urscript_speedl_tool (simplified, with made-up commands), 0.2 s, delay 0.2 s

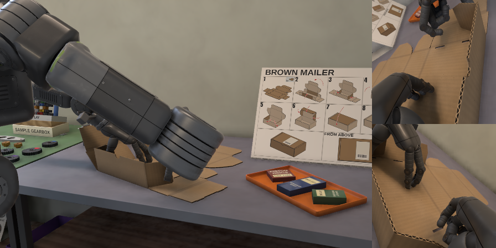R -61 399 1140, -11 98 18, 9 -17 98, 29, tips 17 17 107, 16 77 108, 6 44 74, -10 40 66, -21 39 59. L -192 413 1267, 3 100 0, -100 3 9, 96, tips 15 14 122, 21 -103 125, 4 -110 124, -13 -107 122, -28 -104 102. Base. Camera 427, -1 22 97, 100 4 0

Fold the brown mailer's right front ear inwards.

right: speedl(in_tool([0.055, 0.077, 0.033, 0.13, 0.04, -0.64]), a=5)
right: rq_move(181)
right: set_thumb([-0.005, 0.000, -0.001])
right: set_index([0.000, 0.000, 0.000])
right: set_middle([0.000, 0.000, 0.000])
right: set_ring([0.000, 0.000, 0.000])
right: set_little([0.000, 0.000, 0.000])
left: speedl(in_tool([0.000, 0.000, 0.000, 0.00, 0.00, 0.00]), a=5)
left: rq_move(21)
left: set_thumb([-0.002, 0.014, -0.007])
left: set_index([0.000, -0.008, -0.001])
left: set_middle([0.000, 0.000, 0.000])
left: set_ring([0.000, 0.000, 0.000])
left: set_little([0.000, 0.000, 0.000])
set_base([0.000, 0.000, 0.00])
